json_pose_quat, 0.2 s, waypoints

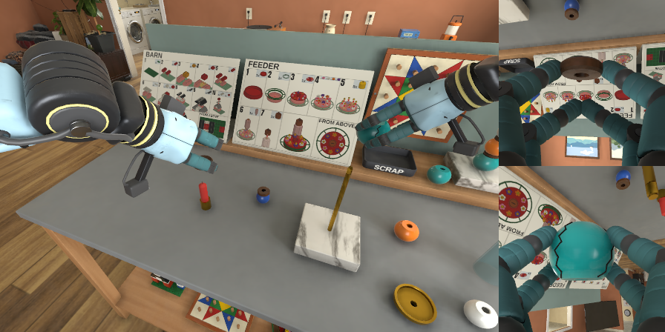R 477 -335 282, 60 28 -75, -41 91 1, 39, tips 19 -28 130, 19 28 131, -19 27 131, -19 -27 131. L 488 -9 269, 51 -49 -71, 69 72 0, 29, tips 19 22 130, 19 -23 131, -19 -6 125, -19 6 125. Base. Head -11 38. Camera 137 -18 504, 77 -16 -61, -20 -98 0
{"right": {"position": [0.477, -0.335, 0.282], "rotation": [0.348, -0.197, 0.913, 0.078], "gripper": 0.039, "thumb": [0.019, -0.028, 0.130], "index": [0.019, 0.028, 0.131], "middle": [-0.019, 0.027, 0.131], "ring": [-0.019, -0.027, 0.131]}, "left": {"position": [0.488, -0.009, 0.269], "rotation": [0.355, 0.344, 0.858, -0.141], "gripper": 0.029, "thumb": [0.019, 0.022, 0.130], "index": [0.019, -0.023, 0.131], "middle": [-0.019, -0.006, 0.125], "ring": [-0.019, 0.006, 0.125]}, "base": [0.000, 0.000, 0.000], "head": [-0.200, 0.660]}

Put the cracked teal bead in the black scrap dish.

{"right": {"position": [0.517, -0.394, 0.263], "rotation": [0.355, -0.093, 0.929, 0.036], "gripper": 0.025, "thumb": [0.019, -0.007, 0.123], "index": [0.019, -0.007, 0.115], "middle": [-0.019, -0.007, 0.116], "ring": [-0.019, 0.007, 0.116]}, "left": {"gripper": 0.014, "thumb": [0.019, 0.003, 0.123], "index": [0.019, 0.008, 0.118], "middle": [-0.019, 0.006, 0.120], "ring": [-0.019, -0.006, 0.119]}}
